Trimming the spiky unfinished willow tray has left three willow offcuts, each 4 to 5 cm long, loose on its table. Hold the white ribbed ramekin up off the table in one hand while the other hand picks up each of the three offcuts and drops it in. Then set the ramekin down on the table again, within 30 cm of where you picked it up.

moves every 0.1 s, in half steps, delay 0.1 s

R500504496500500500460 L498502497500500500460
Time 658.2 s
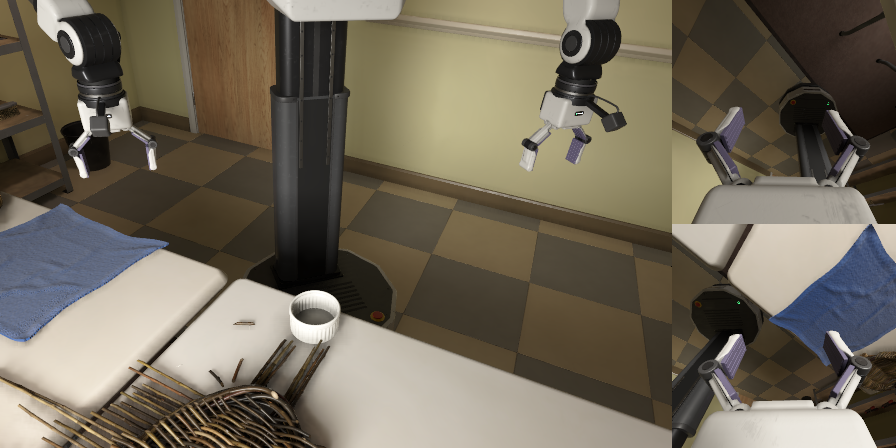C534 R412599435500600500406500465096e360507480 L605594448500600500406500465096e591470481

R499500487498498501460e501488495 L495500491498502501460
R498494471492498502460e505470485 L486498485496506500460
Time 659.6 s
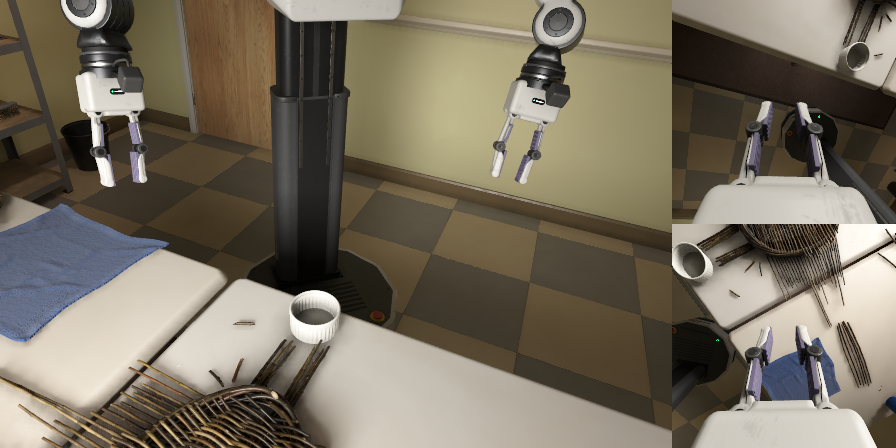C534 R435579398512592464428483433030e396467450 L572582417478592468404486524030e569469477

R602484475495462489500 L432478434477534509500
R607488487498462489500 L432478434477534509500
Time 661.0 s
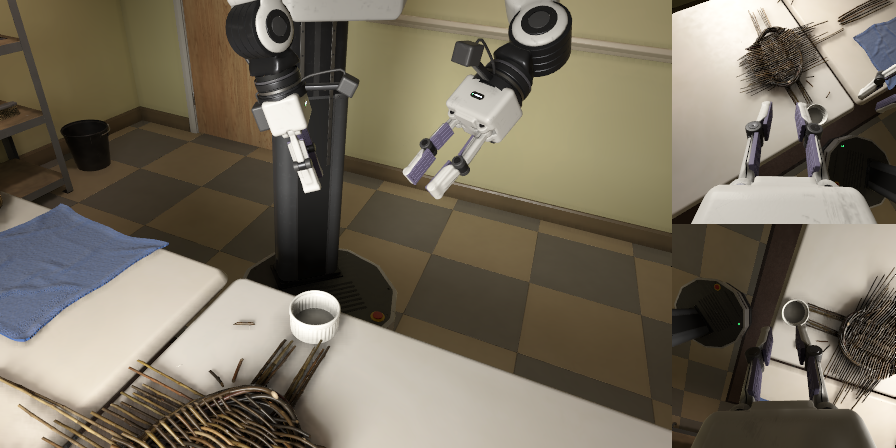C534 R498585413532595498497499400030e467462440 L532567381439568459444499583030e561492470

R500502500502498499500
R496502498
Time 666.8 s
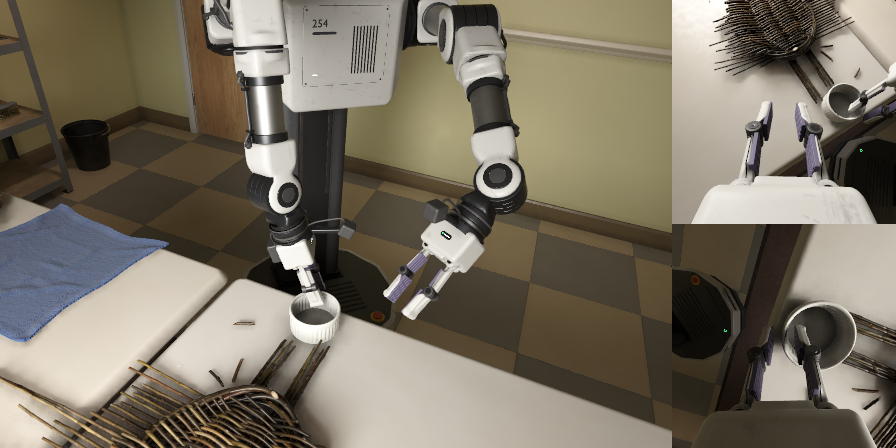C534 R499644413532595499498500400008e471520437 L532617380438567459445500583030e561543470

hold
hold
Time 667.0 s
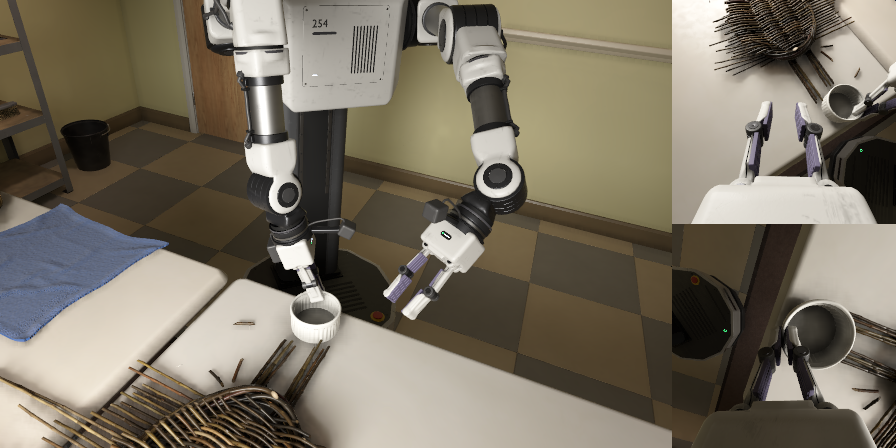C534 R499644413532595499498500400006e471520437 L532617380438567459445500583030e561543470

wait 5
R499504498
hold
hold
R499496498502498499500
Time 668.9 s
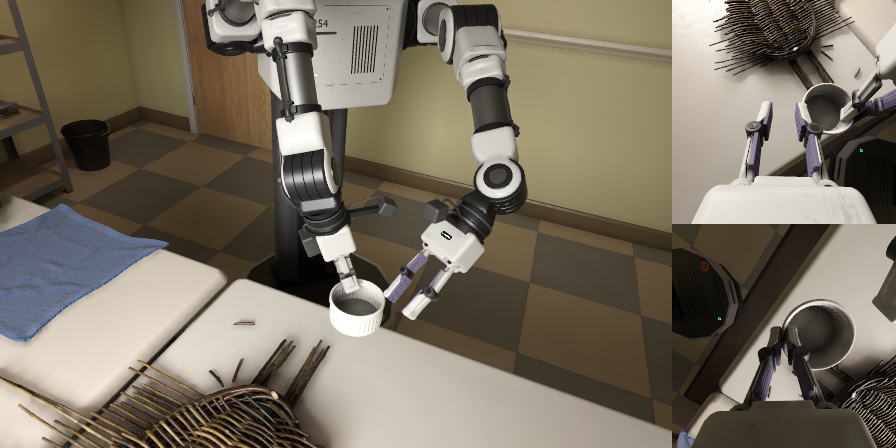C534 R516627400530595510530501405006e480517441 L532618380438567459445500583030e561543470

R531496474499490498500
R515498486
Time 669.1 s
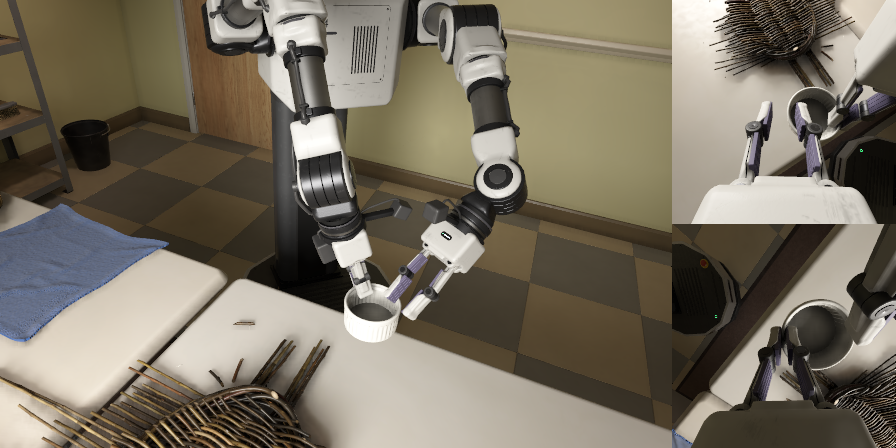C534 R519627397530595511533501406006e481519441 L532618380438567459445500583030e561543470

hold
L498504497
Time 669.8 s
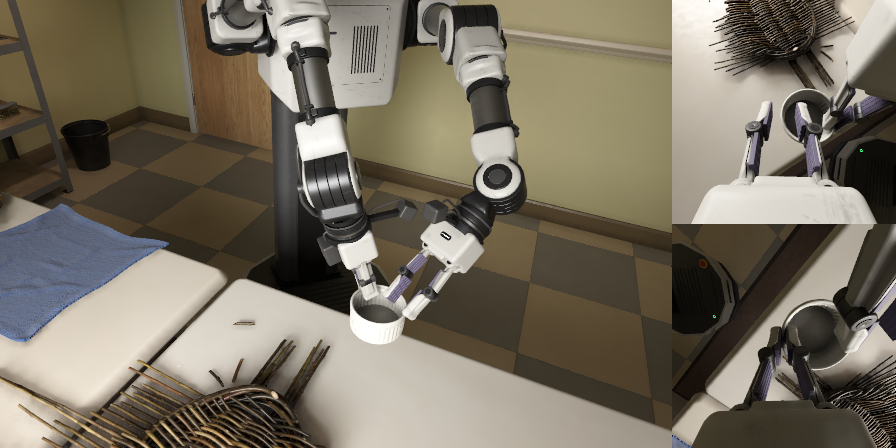C534 R520626397530595511534500406006e482520441 L532618380438567459445500583030e561545470

L491532494
L491538494
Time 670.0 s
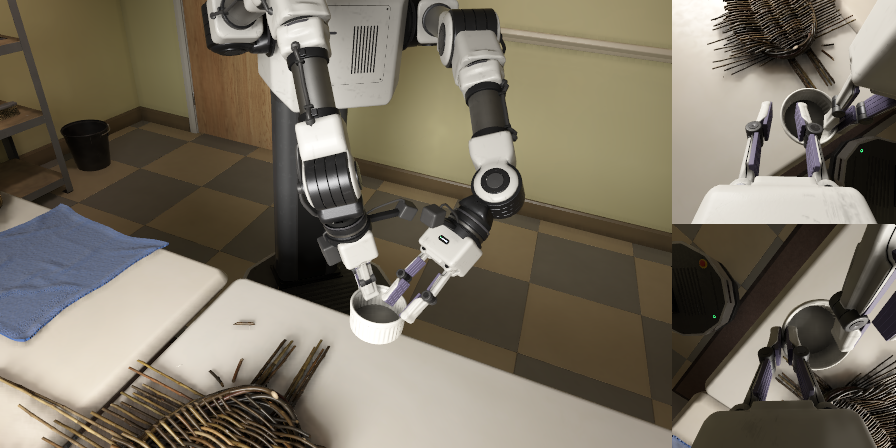C534 R520626397530595511534500406006e482520441 L531621380438567459445500583030e561547469

L493532492
L495526496
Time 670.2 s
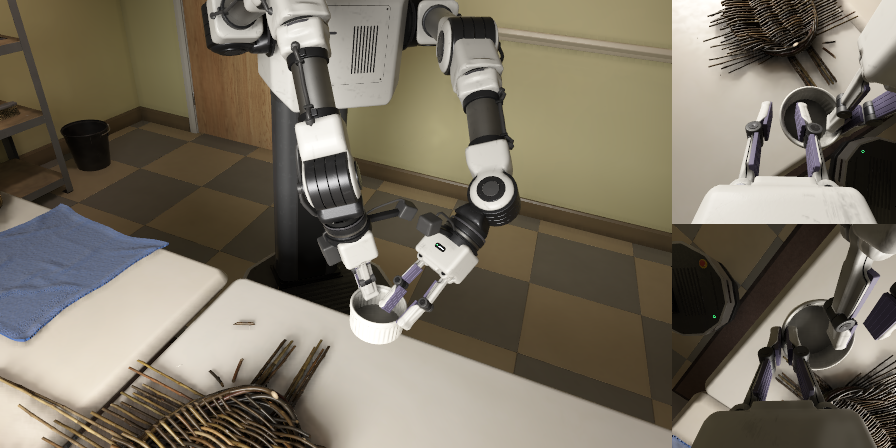C534 R520626397530595511534500406006e482520441 L530624380438567459445500583030e561551469

L497514495
hold
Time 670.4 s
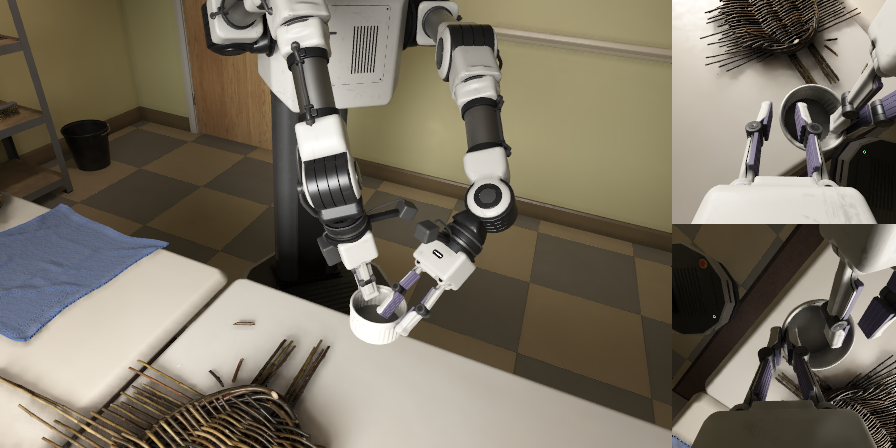C534 R520626397530595511534500406006e482520441 L530626379438567459445500583030e561552469

hold
hold
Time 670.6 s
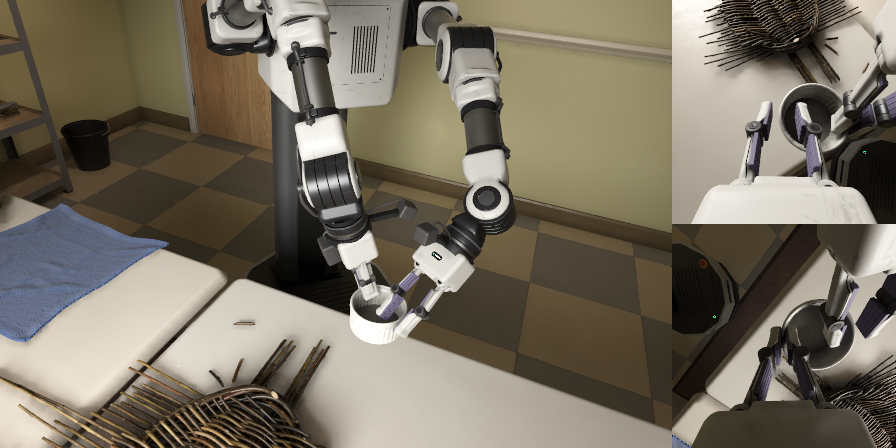C534 R520626397530595511534500406006e482520441 L530626379438567459445500583030e561552469

L500504496500500500470
hold
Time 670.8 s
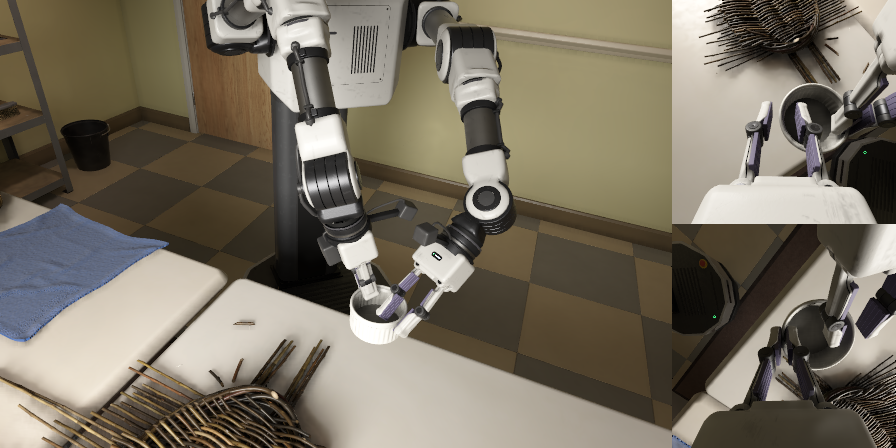C534 R520626397530595511534500406006e482520441 L530626379438567459445500583027e561552469

hold
hold
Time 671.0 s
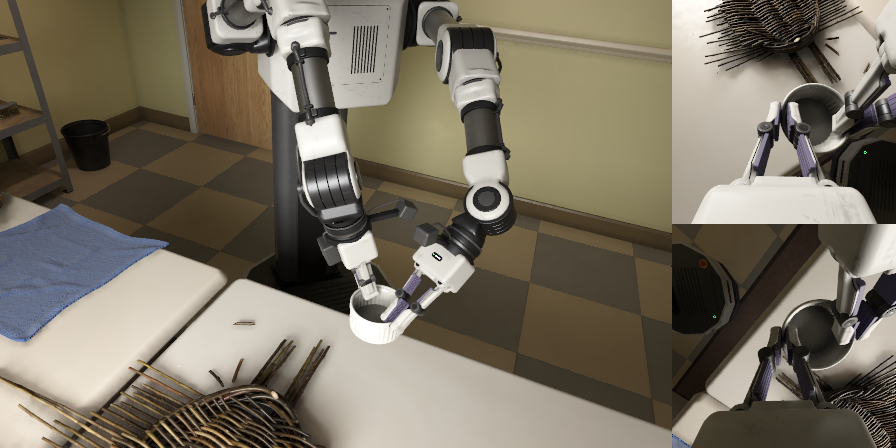C534 R520627397530595511533500406006e482520441 L530626379439567459444500583008e561552469

hold
hold
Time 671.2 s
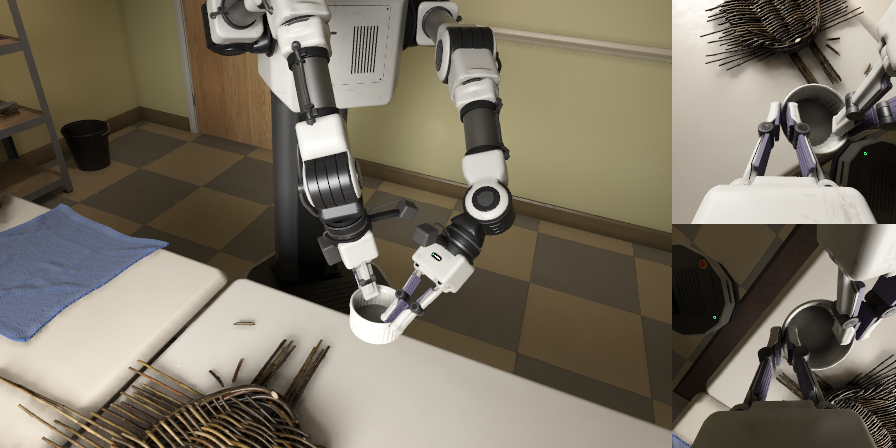C534 R520626397530595511533500406006e482520441 L530626379439567458444500583007e561552469

hold
R498502497
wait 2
R498504497500498500520
L500502500
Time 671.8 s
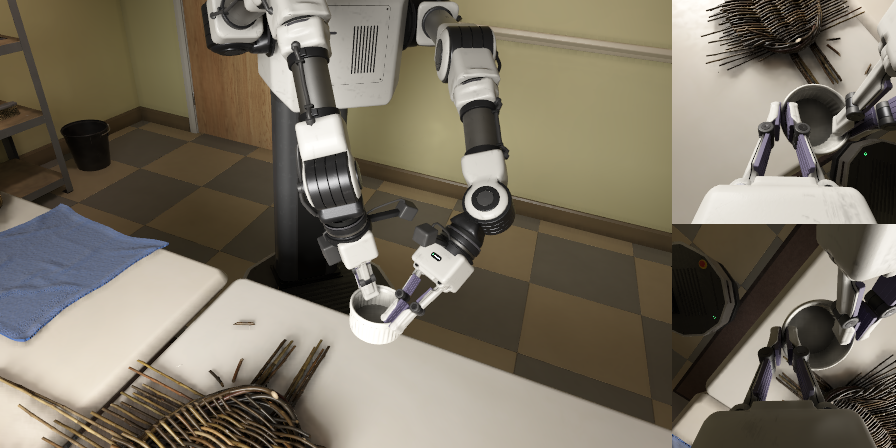C534 R520626397530595511533500406006e482520441 L530626379439567458444500583007e561552469

hold
hold
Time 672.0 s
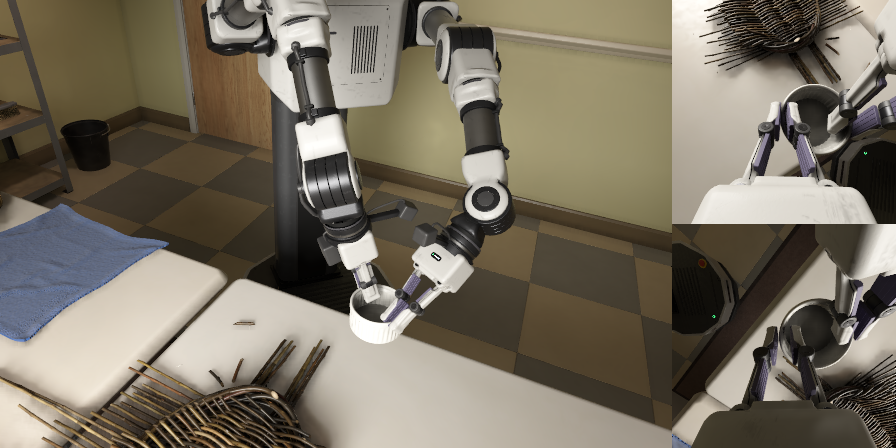C534 R520627396530595511534500406027e482520440 L530626379438567459445500583007e561552469

R499498498
R499488498
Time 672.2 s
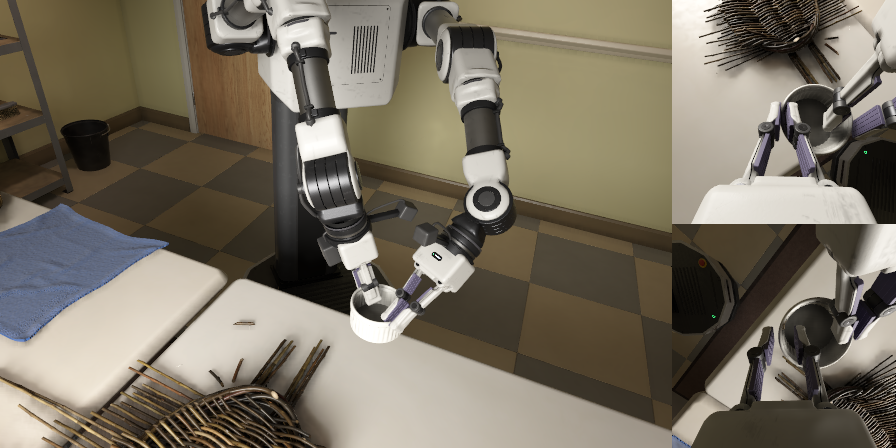C534 R520627396530595511534500406027e482520441 L530626379438567459445500583007e561552469

R496472498
R488458500
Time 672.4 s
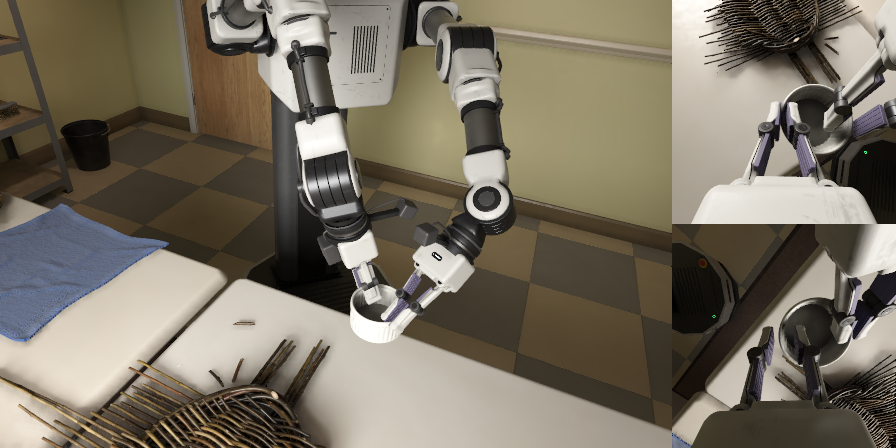C534 R520625396530595511534500406027e481518441 L530626379438567459445500583007e561552469

R471456502499502503500
R445464505498506508500
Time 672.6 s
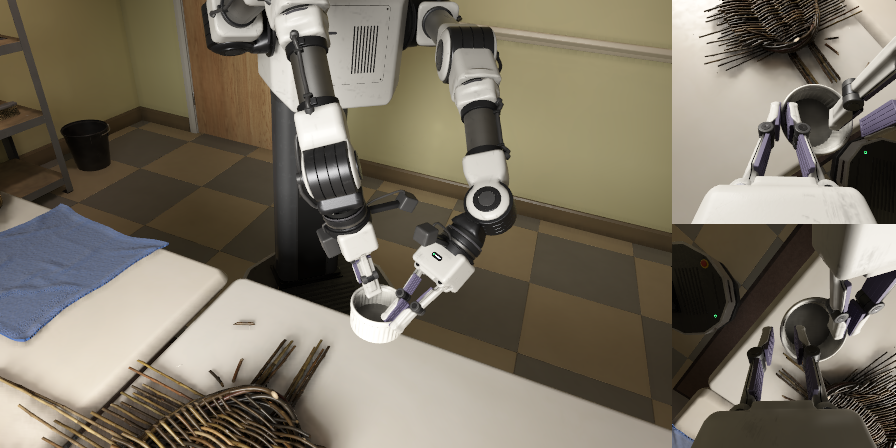C534 R519620397530595511534500406027e479514443 L530626379438567459445500583007e561552469

R421482508497510511492
R400502509499512514500
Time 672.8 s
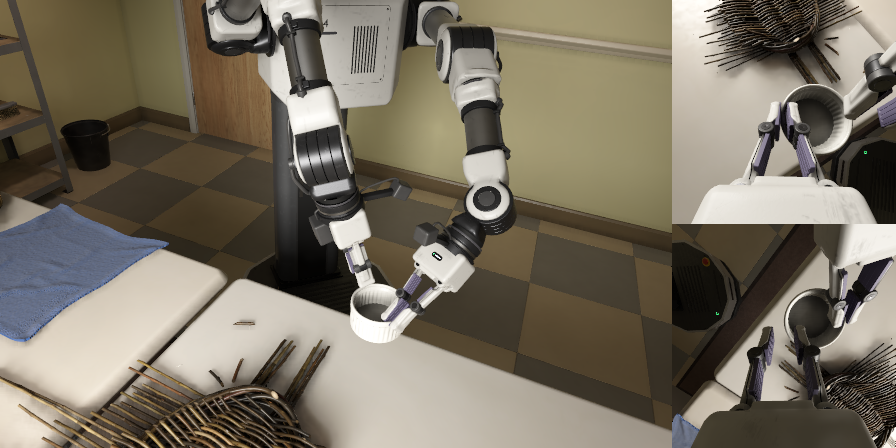C534 R513617398528596509532500405027e475509444 L530626379438567459445500583007e561552469

R394526511498512515500
R394546511497514518500
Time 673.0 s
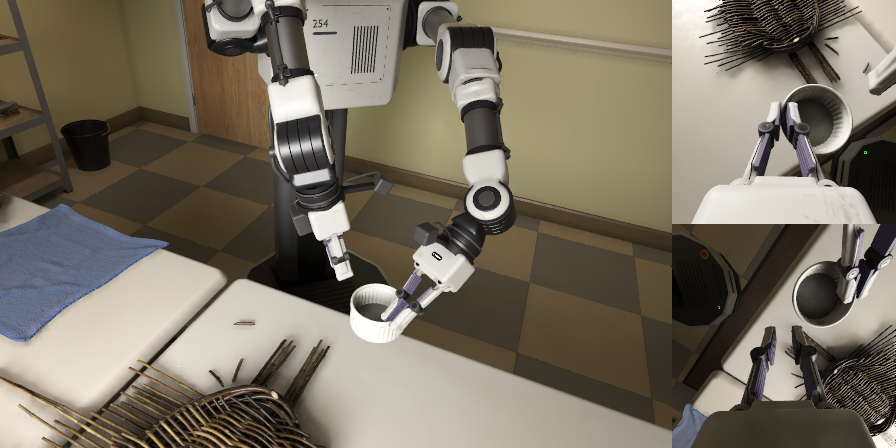C534 R503617399524597508528501404019e469507443 L530626379438567459445500583007e561552469

R400560512497514518500
R404568512497514518500
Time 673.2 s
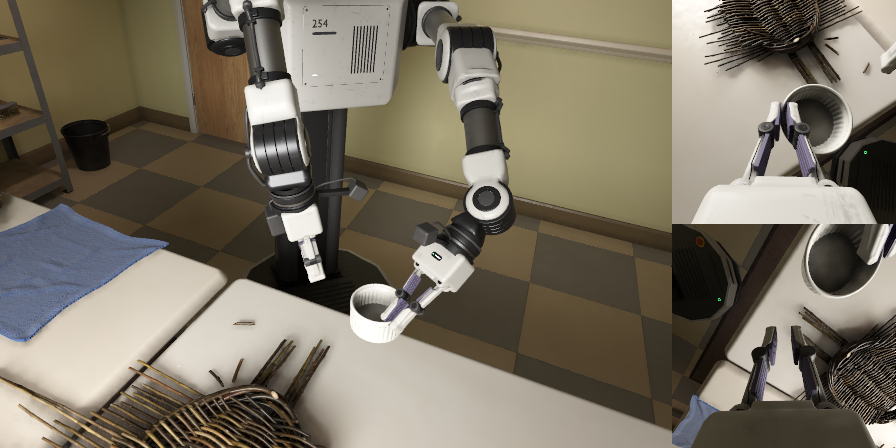C534 R493621400519598505523501403019e464508441 L530626379438567459445500583007e561552469

R406574510497512518500
R410576510497512518500
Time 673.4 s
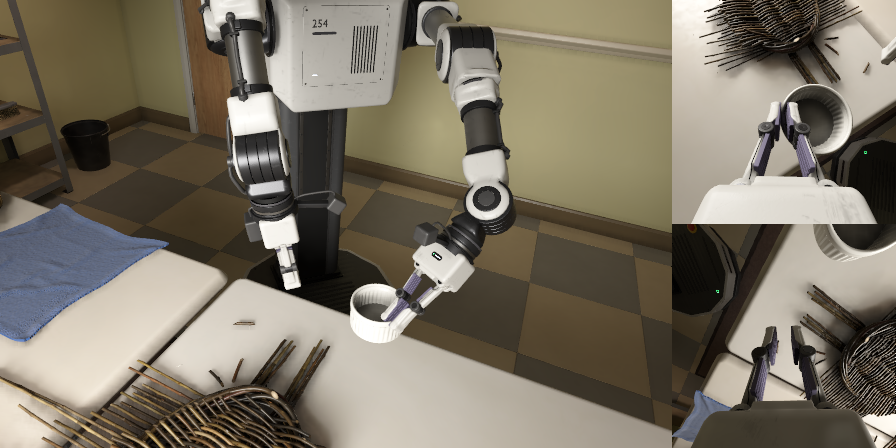C534 R484628401514599504519501402019e459510438 L530626379438567459445500583007e561552469

R423578507497512518500
R439576507496514516500
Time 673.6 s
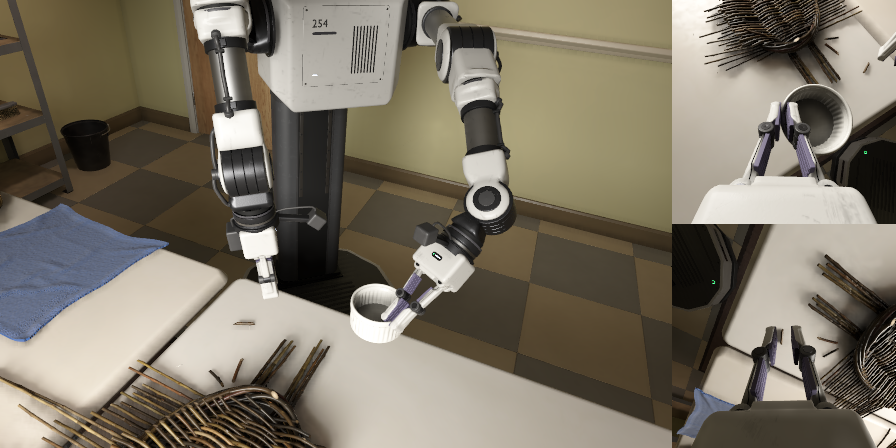C534 R475635403509600502515501401019e455514436 L530626379438567459445500583007e561552469

R457568503497512514500
R472552500497508511500
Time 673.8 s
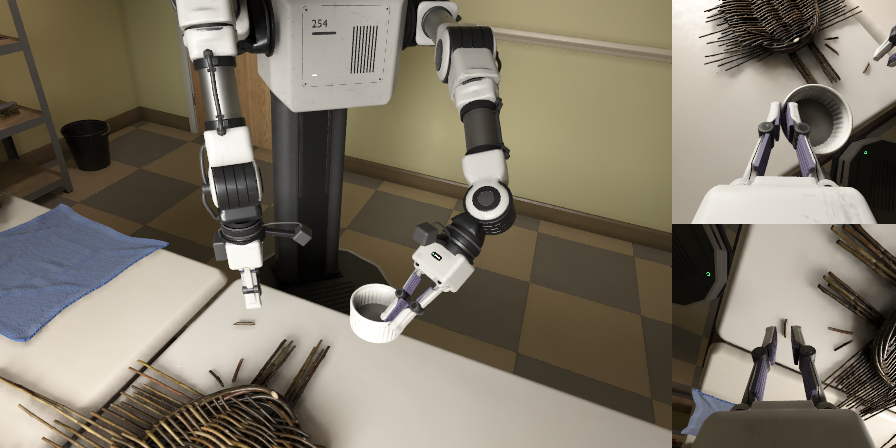C534 R470642403504600501510501401019e454519433 L530626379438567459445500583007e561552469

R486532499
R493516500
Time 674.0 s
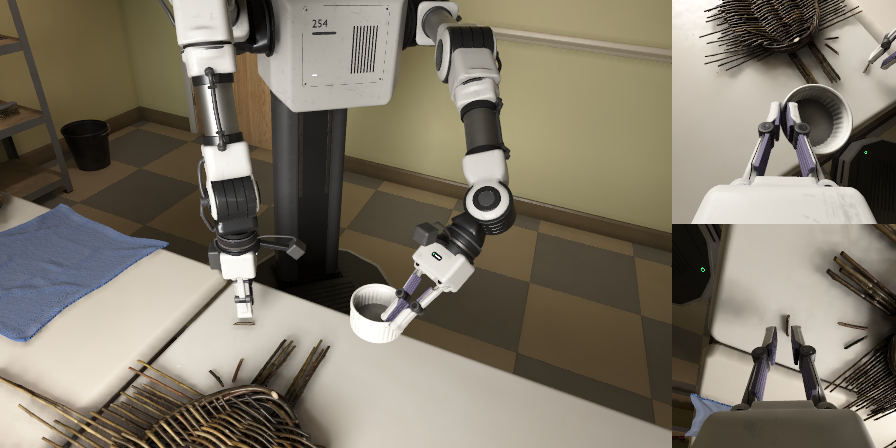C534 R468646403501600500508500400019e454521432 L530626379438567459445500583007e561552469

hold
hold
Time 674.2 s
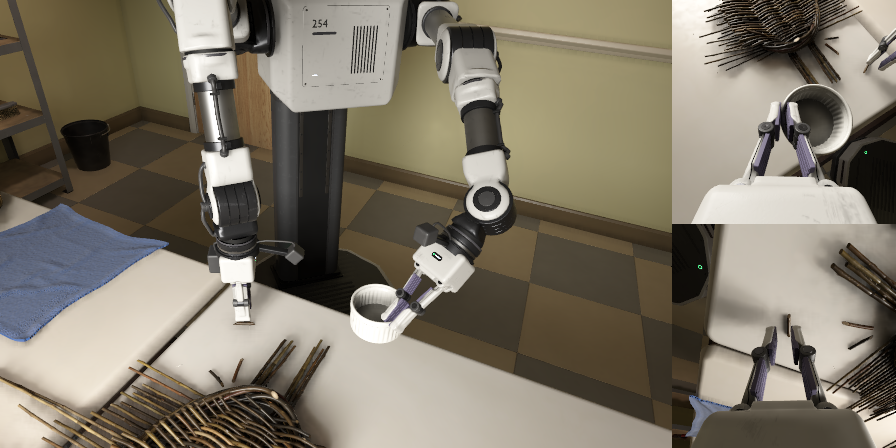C534 R467647404500600500508500400019e454522432 L530626379438567459445500583007e561552469

hold
R500506496
R501510495
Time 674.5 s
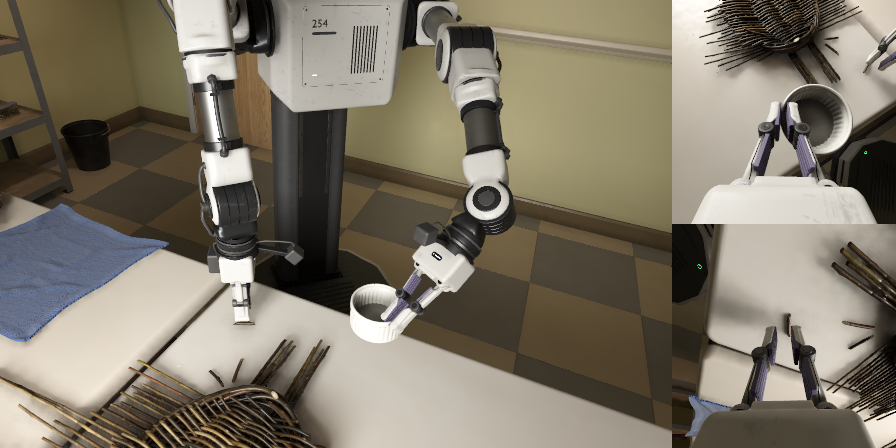C534 R467647404500600500508500400019e454522432 L530626379438567459445500583007e561552469

R500514493500498500500
R500516493500496500500
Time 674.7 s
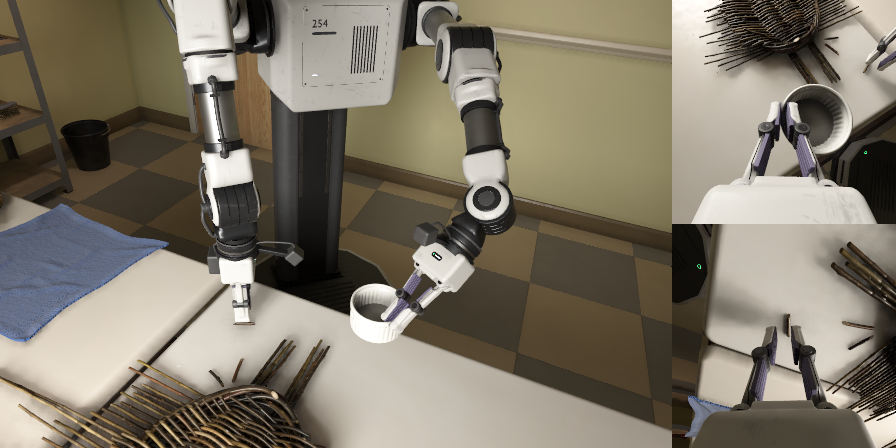C534 R467648403500600500508500400019e455523432 L530626379438567459445500583007e561552469

R499516494500496500500
R500516496
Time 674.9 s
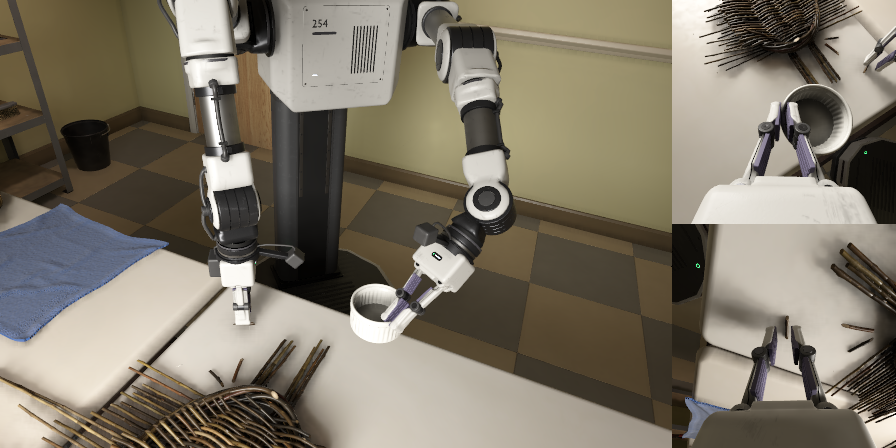C534 R467649403500600500510500400019e455524432 L530626379438567459445500583007e561552469

R499516498
R499516498
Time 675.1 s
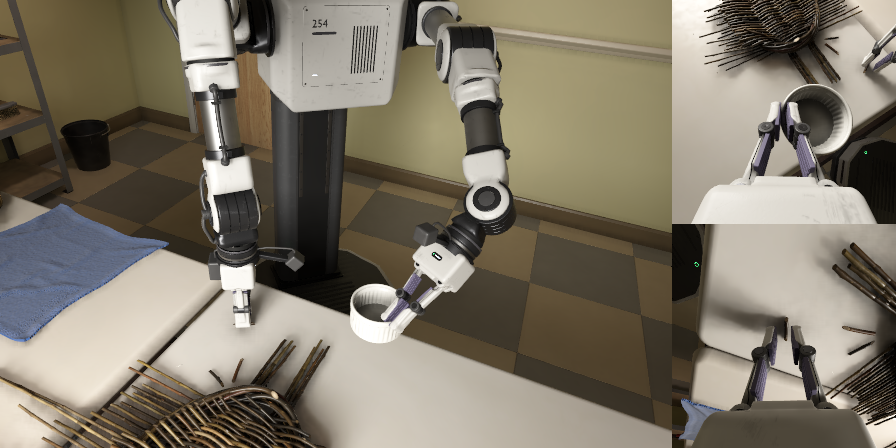C534 R467650403500600500510500401019e455525431 L530626379438567459445500583007e561552469

R499516498
R501516497
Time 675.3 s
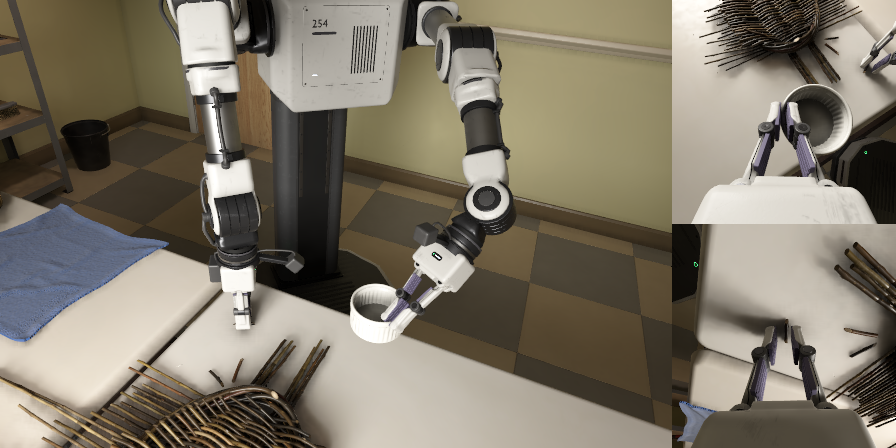C534 R467651403500600500510500401019e456526431 L530626379438567459445500583007e561552469

R499516498
R499504498
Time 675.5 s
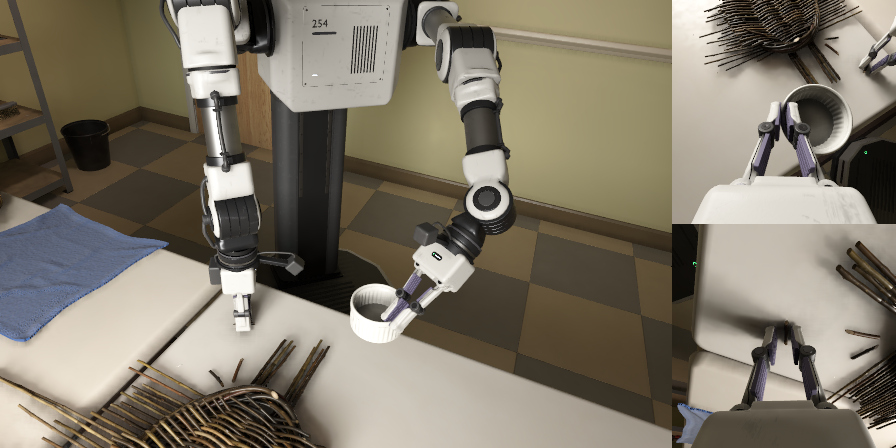C534 R467652403500600500510500401019e456527431 L530626379438567459445500583007e561552469

hold
hold
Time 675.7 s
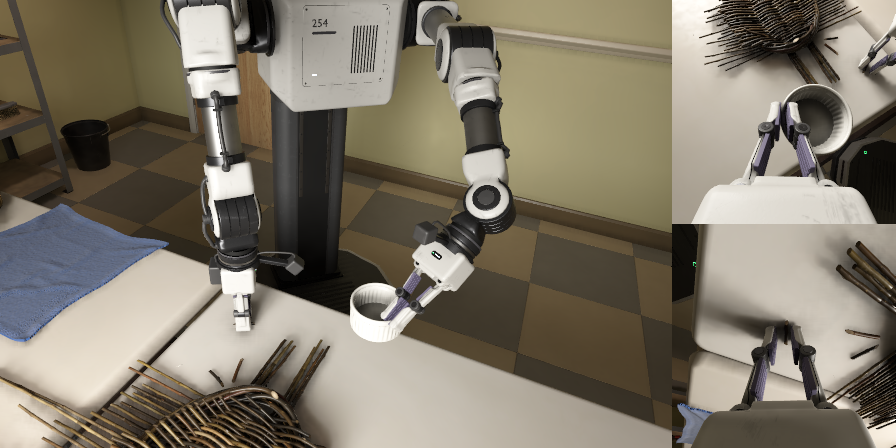C534 R467652403500600500510500401019e456527431 L530626380438567459445500583007e561552469

hold
hold
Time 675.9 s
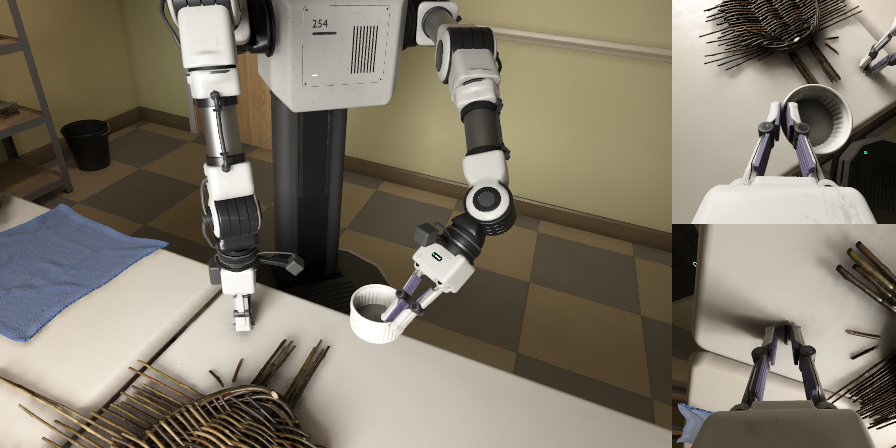C534 R467652403500600500510500401019e456527431 L530626379438567459445500583007e561552469

hold
R501504497500500500482
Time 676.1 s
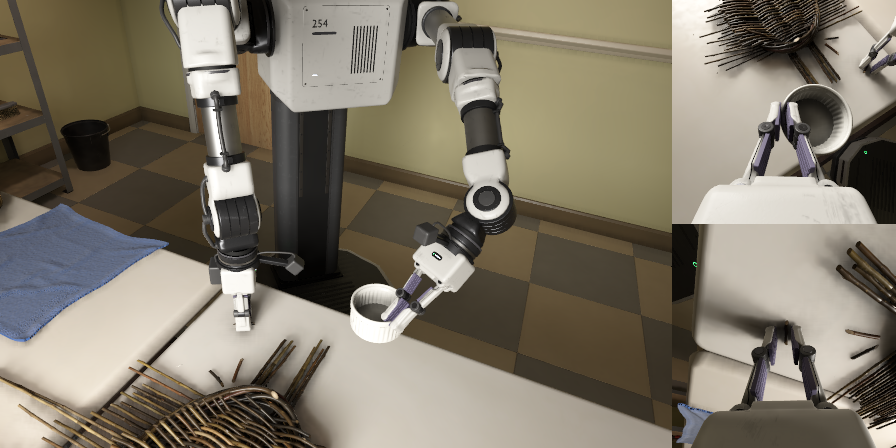C534 R467652403500600500510500401019e456527431 L530626379438567459445500583007e561552469

hold
hold
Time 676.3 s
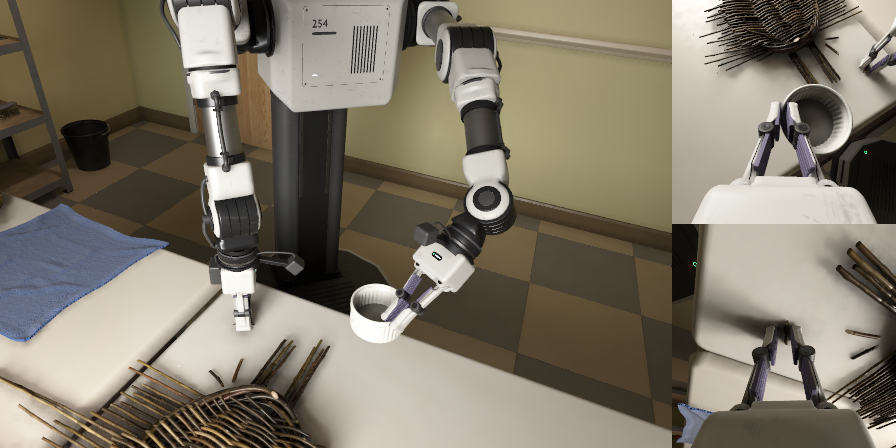C534 R468652403500600500510500401005e456527431 L530626379438567459445500583007e561552469

R499504498
hold
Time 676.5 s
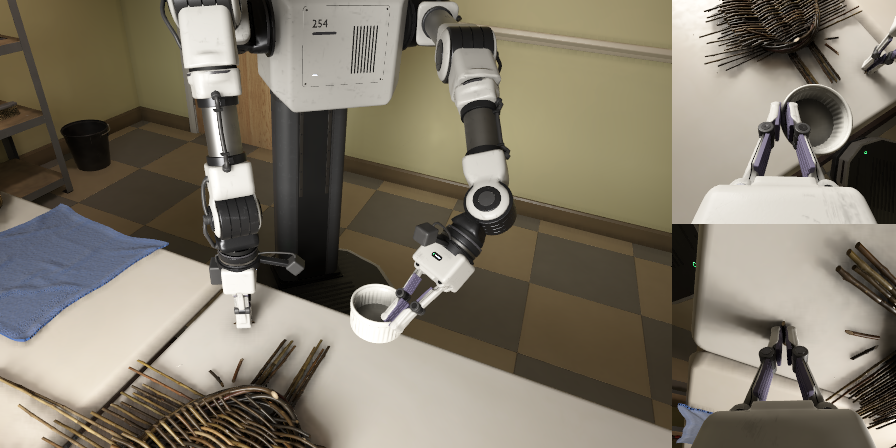C534 R467652403500600500510500401004e456527431 L530626379438567459445500583007e561552469

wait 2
R501492497
R502476496502502499500
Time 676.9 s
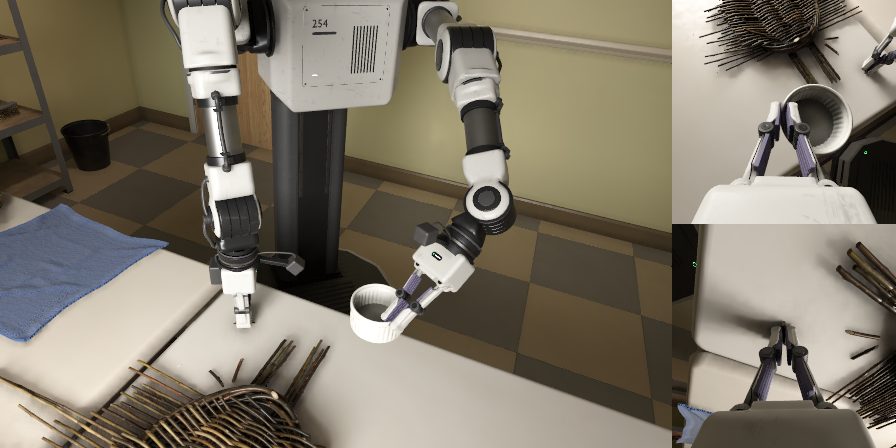C534 R467652403500600500510500401004e456526431 L530626379438567459445500583007e561552469

R515450493502508499500
R529432490502514499500
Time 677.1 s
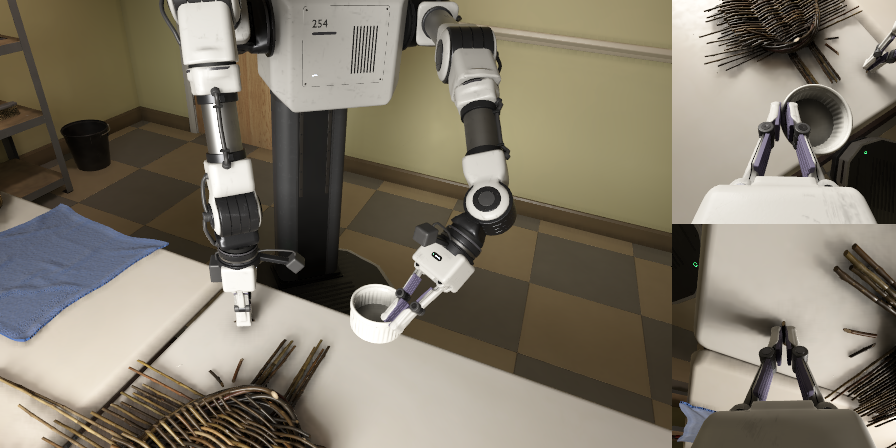C534 R468649403500600500509500400004e455523432 L530626379438567459445500583007e561552469

R553420484501520497500
R572422480502526496500
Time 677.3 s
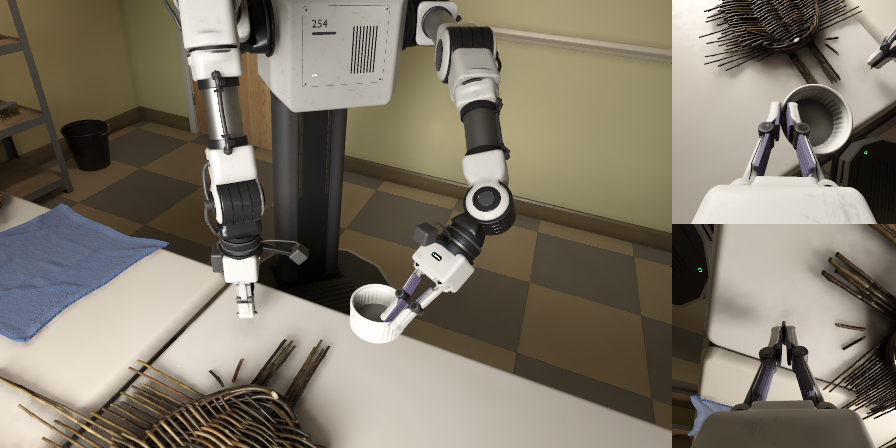C534 R471641402500600500504500400004e458517435 L530626379438567459445500583007e561552469

R588426475502528496500
R597432474504530495500
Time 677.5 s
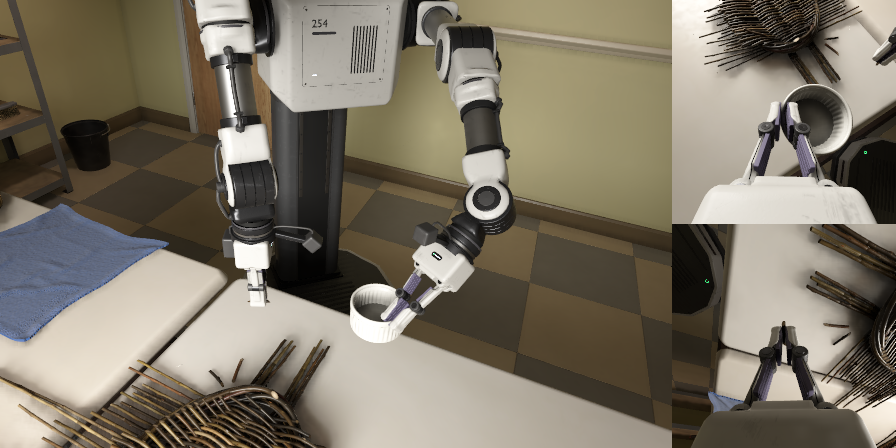C534 R479633400501600500494500400004e465512438 L530626379438567459445500583007e561552469

R602434471503530493500
R603440473503530493500
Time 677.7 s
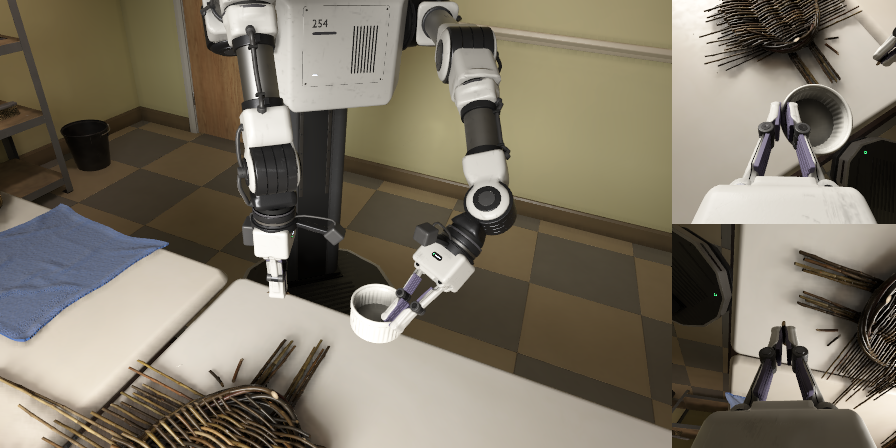C534 R486628398502600501487501401004e468511440 L530626379438567459445500583007e561552469

R606454471500530493500
R609474471501530495500
